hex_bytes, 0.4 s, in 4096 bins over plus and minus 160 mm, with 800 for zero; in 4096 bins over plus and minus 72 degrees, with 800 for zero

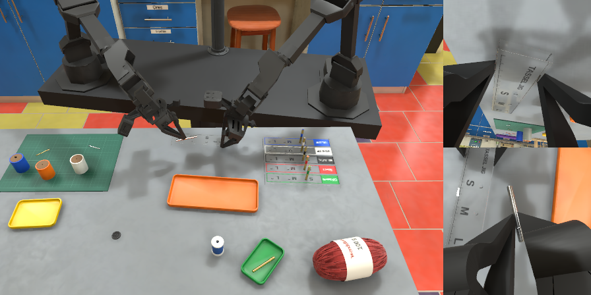R -112 635 663, 57 81 -15, 26 -35 -90, 4. L 2 699 716, -44 90 3, -8 0 -100, 45. Camera 715, 0 72 70, 100 0 0

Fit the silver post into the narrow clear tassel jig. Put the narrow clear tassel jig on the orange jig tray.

8208166818188AC46EFFF8008008008008008007B3
